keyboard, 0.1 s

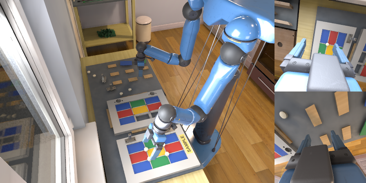R 6 1070 1235, -4 100 0, -5 0 100, 70. L 44 914 502, -32 92 -23, -29 14 95, 94. Base. Camera 1152, -1 72 69, 100 1 0

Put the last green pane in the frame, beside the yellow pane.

R> r2 w28 e1
